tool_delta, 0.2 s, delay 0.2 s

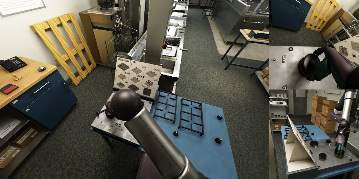R -205 770 441, 0 100 0, -50 0 87, 78, tips 15 2 125, 24 95 126, 6 95 125, -10 42 56, -22 42 51. Base. Camera 886, 0 75 66, 100 0 0

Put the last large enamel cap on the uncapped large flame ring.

R499499507500500500485t501531498i499485501m500484499r500500500l501500500 B500500500
